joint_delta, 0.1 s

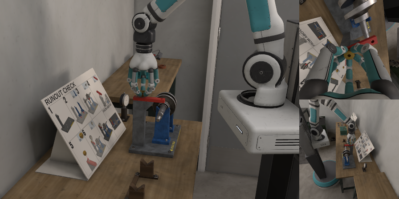R joints 31 8 124 0 48 -115, 418 -214 235, 0 0 -100, 10 99 0, 23, tips 0 -20 146, 19 -7 146, 11 16 146, -11 15 146, -19 -5 146. Torso joints 699. Base. Camera 515 1033 657, -9 -94 -34, -100 9 3

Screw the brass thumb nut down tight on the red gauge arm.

R499500500500501581486t500512494i484506491m491487491r510486490l518504490
